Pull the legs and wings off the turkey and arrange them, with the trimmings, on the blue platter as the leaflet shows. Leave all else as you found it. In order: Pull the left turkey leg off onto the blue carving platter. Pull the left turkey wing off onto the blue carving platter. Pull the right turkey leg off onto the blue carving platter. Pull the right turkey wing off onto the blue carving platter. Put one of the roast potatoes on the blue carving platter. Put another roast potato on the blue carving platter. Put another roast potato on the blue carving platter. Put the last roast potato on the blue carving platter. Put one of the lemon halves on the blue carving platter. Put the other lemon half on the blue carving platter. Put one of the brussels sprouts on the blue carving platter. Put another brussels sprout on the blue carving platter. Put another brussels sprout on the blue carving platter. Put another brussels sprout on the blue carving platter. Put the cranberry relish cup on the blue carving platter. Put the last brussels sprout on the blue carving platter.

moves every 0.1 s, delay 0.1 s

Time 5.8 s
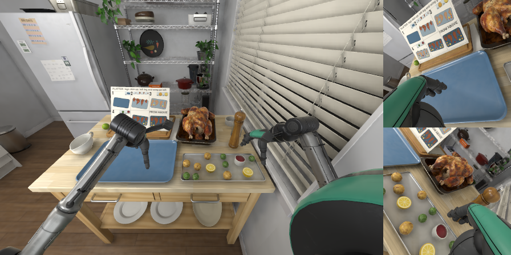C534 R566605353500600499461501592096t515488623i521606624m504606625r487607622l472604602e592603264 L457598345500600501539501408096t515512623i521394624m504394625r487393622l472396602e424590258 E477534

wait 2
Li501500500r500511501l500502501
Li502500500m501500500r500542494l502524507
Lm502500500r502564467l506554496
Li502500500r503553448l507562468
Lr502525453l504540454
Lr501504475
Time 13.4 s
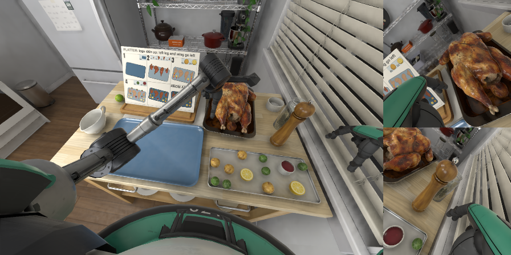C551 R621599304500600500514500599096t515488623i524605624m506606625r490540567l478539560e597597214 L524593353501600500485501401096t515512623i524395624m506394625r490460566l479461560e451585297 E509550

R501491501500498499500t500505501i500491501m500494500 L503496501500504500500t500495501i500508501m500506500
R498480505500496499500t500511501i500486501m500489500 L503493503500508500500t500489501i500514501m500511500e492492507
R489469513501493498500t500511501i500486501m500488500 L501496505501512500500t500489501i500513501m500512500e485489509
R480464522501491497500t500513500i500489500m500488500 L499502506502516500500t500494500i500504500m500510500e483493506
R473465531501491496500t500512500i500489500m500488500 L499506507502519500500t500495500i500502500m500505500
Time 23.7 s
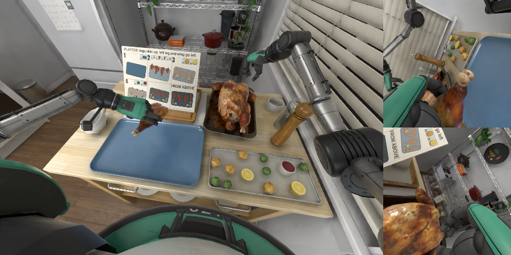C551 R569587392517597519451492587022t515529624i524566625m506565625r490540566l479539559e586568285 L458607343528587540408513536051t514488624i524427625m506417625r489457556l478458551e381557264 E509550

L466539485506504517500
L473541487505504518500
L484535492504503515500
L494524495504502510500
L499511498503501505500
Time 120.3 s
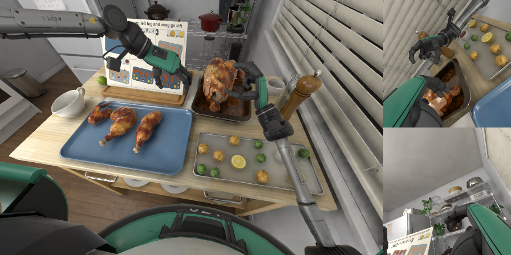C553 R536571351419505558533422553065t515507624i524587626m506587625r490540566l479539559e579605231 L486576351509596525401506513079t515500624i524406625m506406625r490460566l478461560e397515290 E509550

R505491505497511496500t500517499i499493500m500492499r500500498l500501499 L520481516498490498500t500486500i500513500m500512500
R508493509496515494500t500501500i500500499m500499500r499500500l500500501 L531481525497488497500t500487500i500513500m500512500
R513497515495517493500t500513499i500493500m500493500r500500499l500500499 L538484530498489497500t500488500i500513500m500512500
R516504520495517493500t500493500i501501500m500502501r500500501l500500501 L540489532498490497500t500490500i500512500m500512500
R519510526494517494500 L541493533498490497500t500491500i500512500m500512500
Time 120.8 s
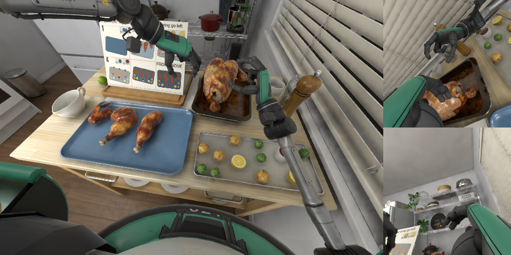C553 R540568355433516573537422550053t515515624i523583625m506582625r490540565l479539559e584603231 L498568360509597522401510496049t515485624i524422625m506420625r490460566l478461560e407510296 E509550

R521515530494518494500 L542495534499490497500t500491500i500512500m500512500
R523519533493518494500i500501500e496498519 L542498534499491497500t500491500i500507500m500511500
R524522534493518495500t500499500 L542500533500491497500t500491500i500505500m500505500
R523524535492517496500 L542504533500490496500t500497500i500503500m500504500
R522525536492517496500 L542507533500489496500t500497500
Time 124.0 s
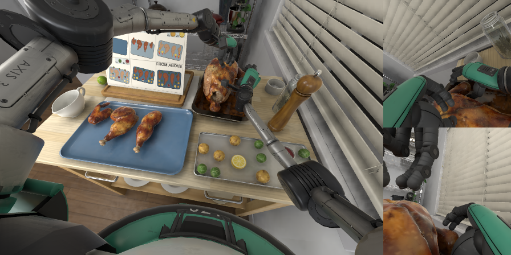C553 R565602405504551586556428540051t515514624i524580625m506580626r490540566l479539560e571590271 L541579393514597520413522457014t515467624i524438625m506439625r490460566l478461559e457523312 E509550

Rt500504500i500495500m500495500 L502510501
Rt500504500i500495500m500494500 L500507500
Rt500504500i500495500m500494500 L500508499
Rt500499500i500494500m500494500
R501501501i500495500m500494500 Lt500502501
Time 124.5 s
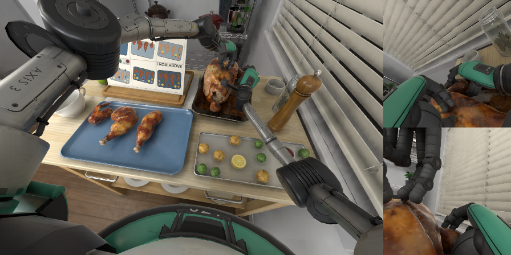C553 R565602406504551586556428540039t515518624i524573626m506572626r490540566l479539560e570589273 L541583394515597520413522457012t514465623i524438625m506439625r490460566l478461559e459527313 E509550

Ri500499500m500494500 L501507501t501503501
Rm500494500 Lt501504501
Rm500494500 Lt501504501
Rm500497500 Lt501505502
Rt501515498i499492498m500494497r500500499l500500499
Rt501525495i498487497m500490495r500500497l501500497 Lt502505502
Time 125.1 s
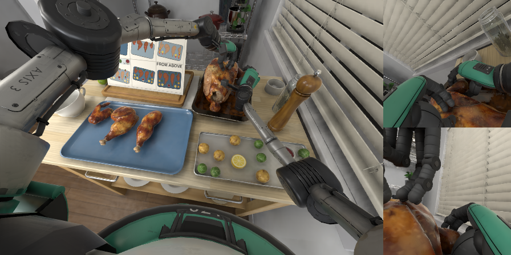C553 R565602406504551586557428540035t515517624i524570625m506564626r490540566l479539560e570589273 L541582394515597520413522457012t514466624i524438625m506439625r490460566l478461559e459527313 E509550

Rt502526494i498487497m500489494
Rt502528492i498485496m499487494r500500497 Lt502506501
R500501502t503532490i498483495m499485493r500500497l501500498
R500501503l500500498
Rr500500497l500500498 Lt502507502
R500501503t503536487i498481494m499483492r500500497l500500498
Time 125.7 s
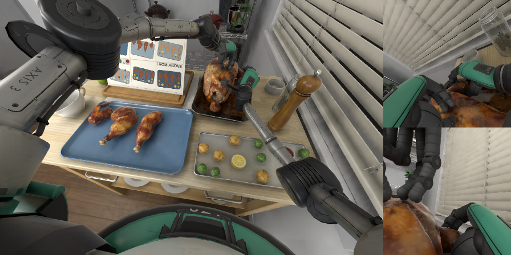C553 R565602406504551586557428540031t515520624i523569625m506563625r490540561l479539556e570589273 L541582394514597521413522457013t515466624i524438625m506439625r490460566l478461559e459527313 E509550

Rt504540484i498479493m499481490l500501498
Rt504544481i498476492m499479489r500501497l500501498
Rl500501498 L500510500t502508502
Rl500501498 L500514500
R501499504r499501499 L500517500t503508502
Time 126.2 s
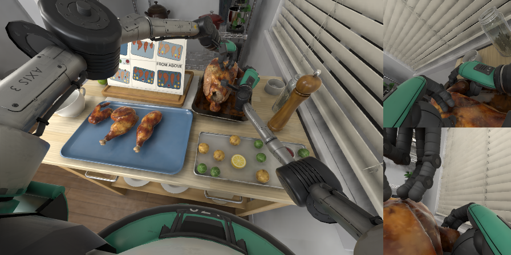C553 R565602406504551586557428540030t516521624i525569625m507563625r490541557l478541552e570588274 L541582394515597521413523457013t514466624i524438625m506439625r490460566l478461559e459527313 E509550

R503495506 Lt503509502
R505492507
R506488508i496479492m498481490r500502499 Lt503511503
R507482507m498483491 L501516501t503512503
R506474504t505548481i497482494m498485492 Lt503513503
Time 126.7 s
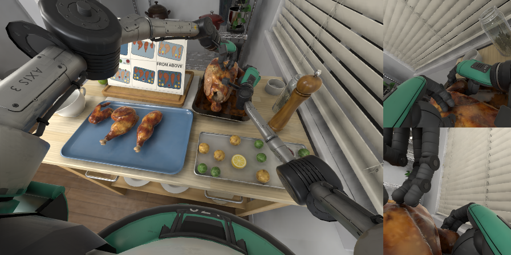C553 R566601408503552585557429541030t515516624i523565624m507559624r490542556l478541551e570588274 L541583394515597521413523457010t515464623i524438625m506439625r490460566l478461559e460527313 E509550

R505470501i498482493m499483490l500501500 Lt502515503
R502479499t506538486i499483494m500484491l500501499 Lt502516503
R501483500t505535488i498483494
R500492501t506539486i497482494m495480490 Lt503516503
Rt507543482i497480492m496479488 Lt503517503
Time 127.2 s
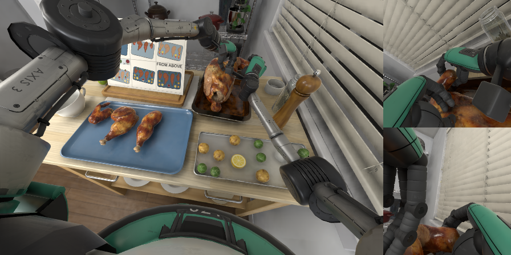C553 R567589407504551586556428540028t514520624i523565624m509562624r490543556l478542550e572588274 L541583394515597521413523456011t515465623i524438625m506439625r490460566l478461559e460527313 E509550

hold
Rm500481490 Lt503518503
Ri497478492m504486493 L500516500499501501500
Rt505541483i497477491 Lt504519504
R500502503
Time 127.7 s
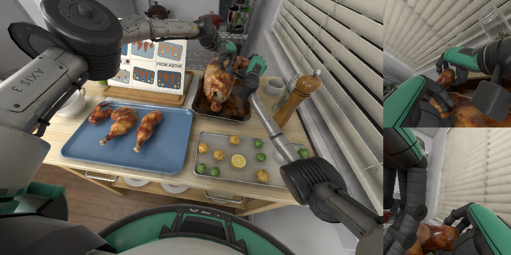C553 R568589407504551586557428540024t516523623i524568625m502558623r490543556l478542550e572588274 L541583394514597521413523457012t515465623i524438625m506439625r490460566l478461559e460527313 E509550

Rt503539484i496475490m502484491 Lt504519504
Lt504520503
hold
R500501503500500501500 Lt504521503
R500500503t503538485m505486492 L500516500
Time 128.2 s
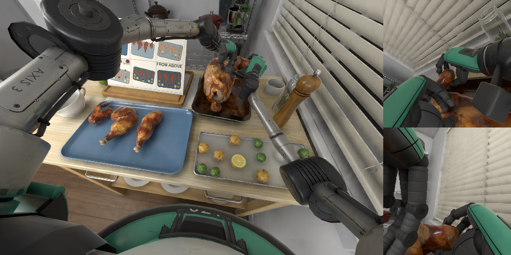C553 R568589407504551586557428540023t515523623i525568625m500556622r490543556l478542550e572588274 L541582394514597521413523457012t515466624i524438625m506439625r490460566l478461559e460527313 E509550

R501492502500499499500t502536487i496476491m505487493e509496501 L500507500t504522503
R503482500500498498500t501534487i496477491m504487493e514495500 L499496500500500500500
R504470497500497497500t501533488i495479492m499486493l500500501e516496498 L493490499500500498500
R506462493500497496500t506534488i496480493m498487494e518496497 L485487497500500495500t501509500
R502458484500497494500t507531488i497481493m498483493 L472481494499500494500t498489498
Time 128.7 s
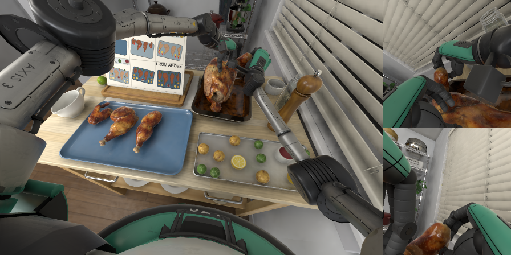C553 R569580406503551586553426542010t511532621i523559623m506555622r490543556l478542551e575586273 L540580393515597521413523457032t519486627i524438625m506439625r490460566l478461559e457525311 E509550

R497459475500496493500t505519492i499491498m500490497 L460478491498500494500t497483498
R490468465500495492500m499489496 L451477490498501495500t497484498
R484476458500495492500t500491506i501508505m498503504r500497510l501497509 L449479490498501495500t498491498
R482483458500495492500t500494506i502505504m498501504 L453482491498501496500
R489490474t500496505i502503503 L471490494
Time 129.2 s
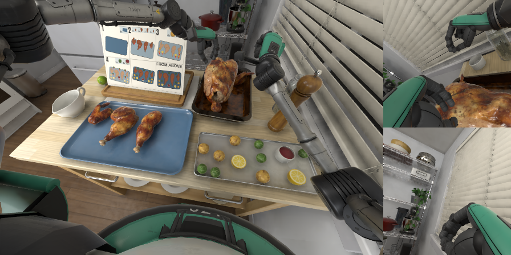C553 R564562388503550587539420545000t515539623i523555625m506551625r490540563l478539558e590587264 L516569389525595519415531457015t515469624i524438625m506439625r490460566l478461559e429517309 E509550

R497497491t500503502i501497501m500499501 Lt500499500
Rt500506500i500495500 L501501500499500500500
Rt501513496i498494498m500494497r500500499l501500499
Rt502525489i497488495m499489494r500500497l501500497
Rt503526488i497489495m498488493
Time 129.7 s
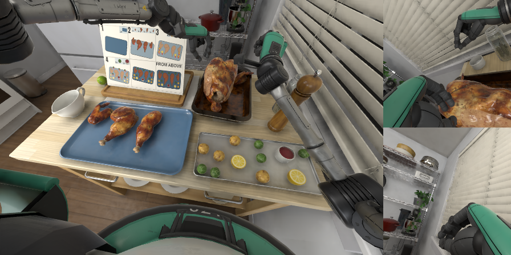C553 R563562386503550586537419546000t515543624i523552625m507550626r490540565l479539560e591587262 L514568388526595518416531457014t515468624i524438625m506439625r490460566l478461559e426517308 E509550

Rt502520491i498491496m498490494r500500497l501500497
Rt500509497i499496499m498496498r500500497l501500497
Rt499501499i499500500m498500500
Ri499500500r500500498l500500498 L500500500
R495503505503500499500t500495500i501505501m500506501l500501500 L492497497499501499500
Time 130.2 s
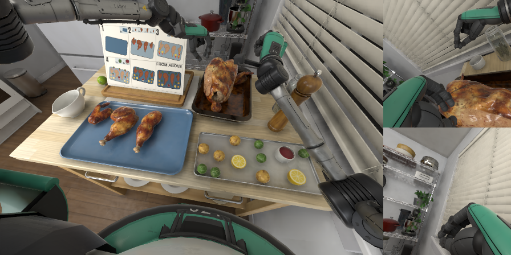C553 R563561386503550587537419546000t516543624i524552626m506550625r490540560l479539555e591587263 L514568388526595518416531457014t515468624i524438625m506439625r490460566l478461559e426517308 E509550

R489507512508500499500t500482501i502517502m500519502r500500502l500500502 L481493494499503498500
R483505515512496498500t500470500i501528500m500527501r500500504l500500504 L465490491498504497500
R479499515515492496500t499472500i501526499m500527499 L452489489497504496500
R477494512514489495500i499516498 L446488488496504496500
R476492508512486495500r500500502l500500502 L445488486496504497500
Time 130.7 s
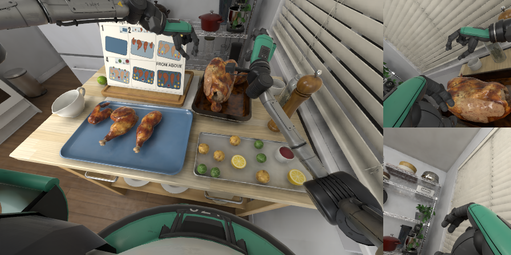C553 R556562393498534594531411533049t515515624i525580626m506578626r490540564l479539558e585590264 L499564384531594514415534460014t515468624i524438625m506439625r490460566l479461560e415519304 E509550

R476491505509484494500t500498500i498501500m500502500 L445488486497504498500
R476492504507483494500i499500500r500500502 L444489486497504498500
R475494503504482493500 L444490487497504497500
R474497502501482493500 L443491487497504497500
R476499500498483492500 L443491488496504497500
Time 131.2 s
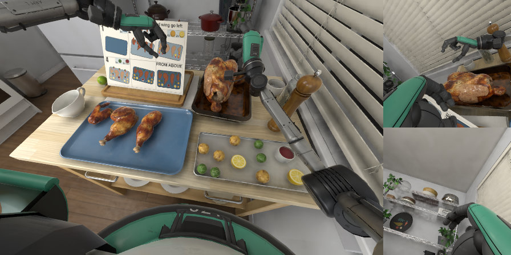C553 R542558395473523593512405527056t515511624i524582625m506583626r490540566l479539560e584588268 L470558378536593507414536464014t515468624i524438625m506439625r490460566l478461560e398522293 E509550

R477501499496483491500 L444491487496505498500
R481503499494485490500 L445491488496505498500
R484505500491487489500 L447491488496505497500
R488507500489489489500 L459494491495505497500
R493508500487491488500 L473496495496505497500
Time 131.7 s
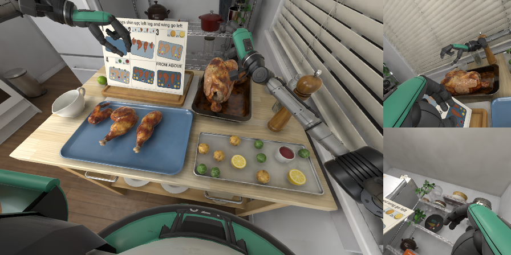C553 R531560395455539581487408537056t515511624i524582625m506583626r490540566l479539560e593576273 L442554371541591499413538468014t515468624i524438625m506439625r490460566l478461560e390526285 E509550

R499509500486494488500 L487498498497504498500
R505510501485497488500
R512508501485501488500
R516506501485504489500
R520504500485507490500
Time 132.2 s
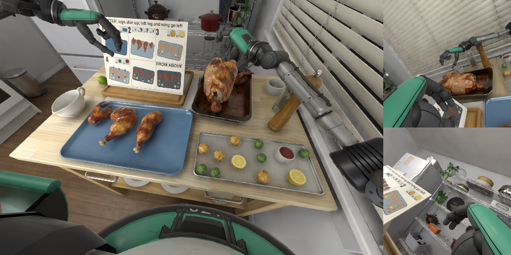C553 R533566395462566564467425557056t515511624i524582625m506583626r490540566l479539560e594572276 L437553370543590494413539471014t515468624i524438625m506439625r490460566l478461560e391526286 E509550

R524503500485509490500
R529500499486511491500
R531499498487512493500
R532497496488514494500
R533496495488515494500
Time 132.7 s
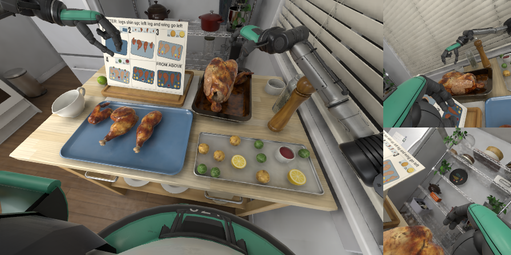C553 R549568394486586548471450581056t515511624i524582625m506583626r490540566l479539560e596566278 L437553370543590494413539471014t515468624i524438625m506439625r490460566l479461560e391526286 E509550

R529495495490513495500
R524496495493511497500
R515497496496507498500
hold
hold
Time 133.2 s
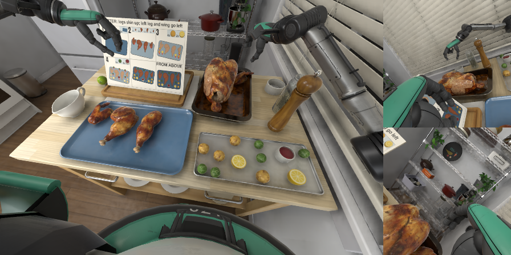C553 R560566391498592540483460590056t515511624i524582625m506583626r490540566l479539560e598563278 L437553370543590494413539471014t515468624i524438625m506439625r490460566l478461560e391526286 E509550

hold
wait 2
R500499499
R499499498
R499499497
hold
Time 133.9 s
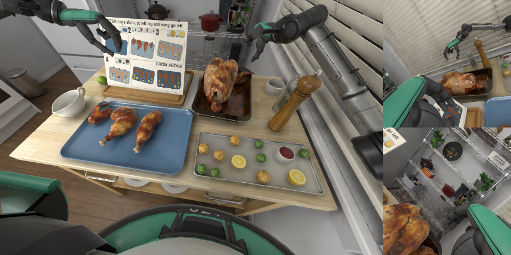C553 R560566391498592540483460590056t515511624i524582625m506583626r490540566l479539560e598563278 L437553370543590494413539471014t515468624i524438625m506439625r490460566l478461560e391526286 E509550

R500499499
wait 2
R502500500
R505500499 B500501502
R509500498500501500500 B499502505
R511499497500502500500 B499503508
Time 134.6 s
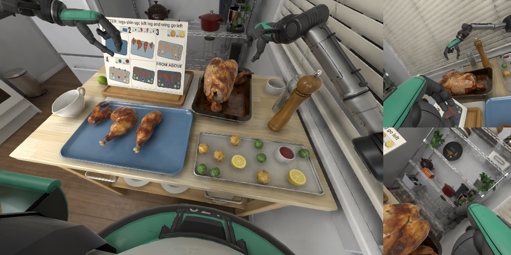C553 R561566390498592540483460590056t515511624i524582625m506583626r490540566l479539560e599563278 L437553370543590494413539471014t515468624i524438625m506439625r490460566l478461560e391526286 E509550

R515499495500502500500 B499505510
R519499494500502500500 B499506512
R523500494500503500500 B498507514
R527499493500504500500 B498507516
R530500490500504500500 B498508518
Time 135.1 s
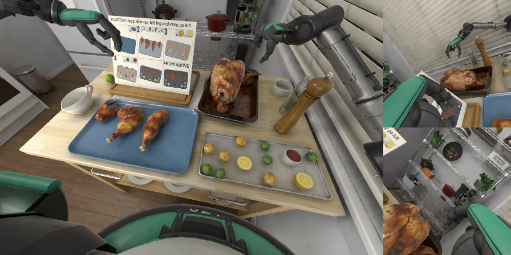C553 R569566388499592540486460591056t515511624i524582625m506583626r490540566l479539560e603563274 L437553370543590494413539471014t515468624i524438625m506439625r490460566l478461560e392526286 E509550

R531499489500504500500 B498509520
R534499489499504500500 B497510522
R535500488499505500500 B497511523
R536499486500505500500 B497511523
R537500485500505500500 B497511524
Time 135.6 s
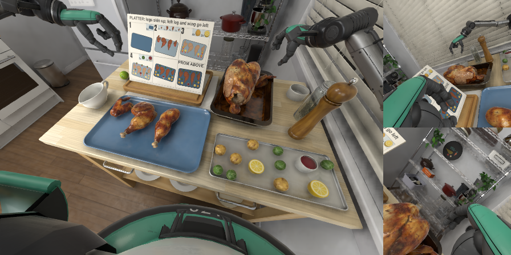C553 R586566383502592539494461592056t515511624i524582625m506583626r490540566l479539560e610563266 L437553370543590494413539471014t515468624i524438625m506439625r490460566l478461560e391526286 E509550

R539500485500505500500 B497511525
R539500483500505500500 B497512525
R537499483500505500500 B497512524
R535500483500505500500 B497511524
R534500483500505500500 B497511524
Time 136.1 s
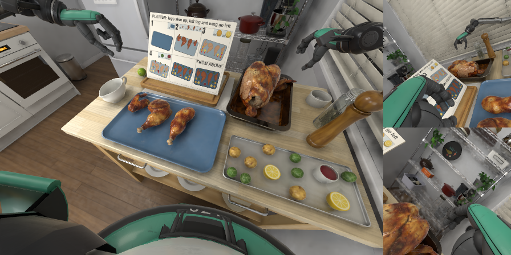C553 R606566375506592540502460592056t515511624i524582625m506583626r490540566l479539560e618562256 L437553370543590494413539471014t515468624i524438625m506439625r490460566l478461560e391526286 E509550

R534499483500504500500 B497511523
R532500483499504500500 B497510521
R529499484499504500500 B498509519
R526500486500504500500 B498508518
R523500487500503500500 B498507516
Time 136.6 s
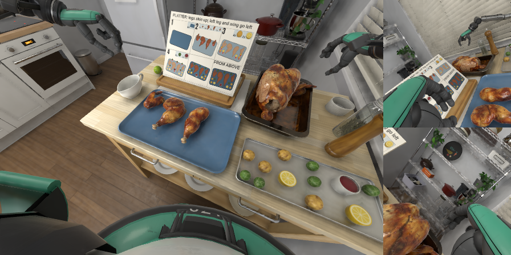C553 R623566366509592539509461591056t515511624i524582625m506583626r490540566l479539560e623558246 L437553370543590494413539471014t515468624i524438625m506439625r490460566l478461560e392526286 E509550

R520500488500503500500e507490486 B498506514
R517499489500503500500 B499506512
R513500492 B499505510
R509500495500501500500 B499503507
R506500497 B499502504
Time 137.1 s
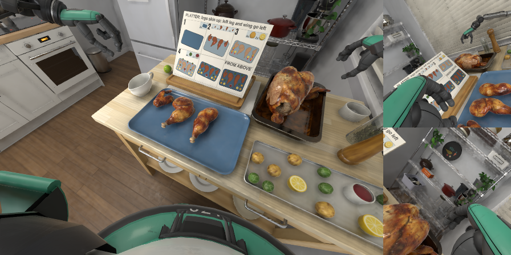C553 R633566361510592539513460591056t515511624i524582625m506583626r490540566l479539560e626555239 L437553370543590494413539471014t515468624i524438625m506439625r490460566l478461560e391526287 E509550

R504500498
hold
hold
hold
R500499500
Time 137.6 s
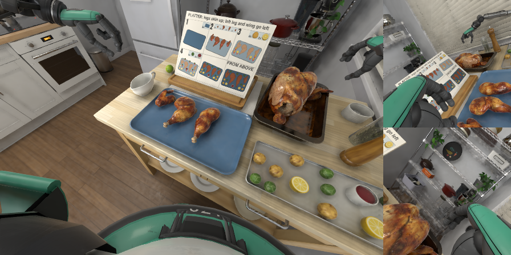C553 R634566360511592538514460591056t515511624i524582625m506583626r490540566l479539560e627554238 L437553370543590494413539471014t515468624i524438625m506439625r490460566l478461560e391526286 E509550

L500499500
R500498499e501505501 L500498500e500505500
Re501509503 Le499509500
Re501514504 Le499513501
Re502513505 Le499513501
Re502516506 Le500515502
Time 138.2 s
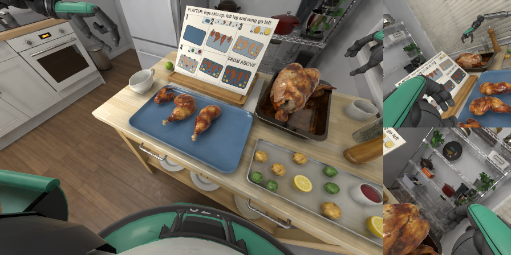C554 R634562359511592539514460591056t515511624i524582625m506583626r490540566l479539560e627553237 L437549369543590494413539471014t515468624i524438625m506439625r490460566l478461560e391525286 E509550

Re502516506 Le500516502
R500498500e501514506 Le500514502
Re501512505 L500500499e500512502
R500500500e501509504 Le500509502
R500501499e501506502 L500501500
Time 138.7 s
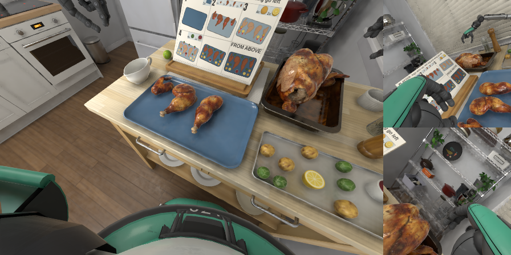C556 R634551355511592538514460591056t515511624i524582625m506583626r490540566l479539560e627550237 L437538365543590494413539471014t515468624i524438625m506439625r490460566l478461560e390522283 E509550

hold
hold
L500500499
R500500500
hold
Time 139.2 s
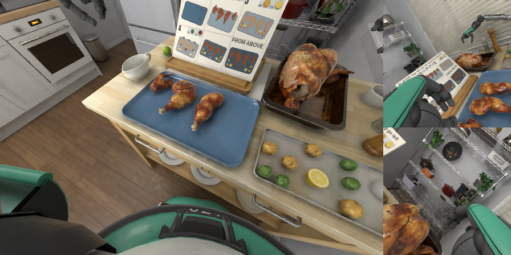C556 R633549354511592538514460591056t515511624i524582625m506583626r490540566l479539560e627549237 L437536365543590494413539471014t515468624i524438625m506439625r490460566l478461560e390521283 E509550

R502502503499501500500t500501500i500499500m500499500
R506508509496502500500
R512516518492503500500
R518525528488505499500
R522530535485506499500
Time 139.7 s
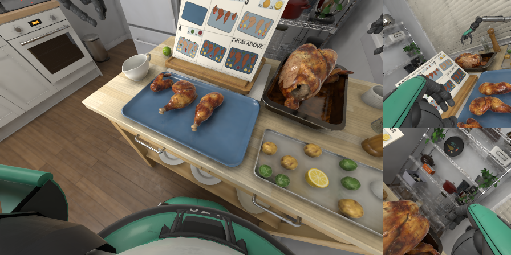C556 R636552358511594533516466592055t515512624i524582625m506582626r490540566l479539560e625551243 L436536365543590494413539471014t515468624i524438625m506439625r490460566l478461560e390521283 E509550

R522532538484507499500
R520532535486506499500
R515532525490505498500
R510531515494503498500
R506526507
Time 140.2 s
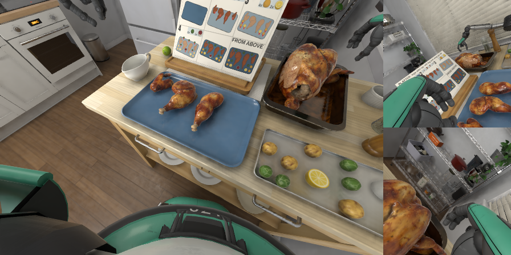C556 R646568373514599508525489596055t515512624i524582625m506582626r490540566l479539560e612547269 L436536364543590494413539471014t515468624i524438625m506439625r490460566l478461560e390521282 E509550

R504520503
hold
R501504500
hold
hold
